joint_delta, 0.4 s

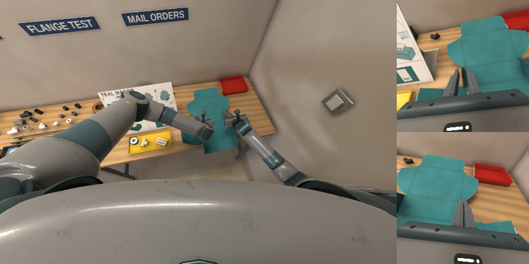R joints 10 26 -36 93 -2 -36 36, 664 -188 64, 81 19 -56, 23 -97 0, 2. L joints 61 7 -119 90 13 -87 124, 607 15 71, 73 18 -66, 22 -98 -2, 22. Torso joints 928. Base. Head 1 63. Camera 118 -1 832, 46 1 -89, 2 -100 0

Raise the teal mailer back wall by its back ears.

R498500501498496506500498 L601556610512936660192500 B500500500
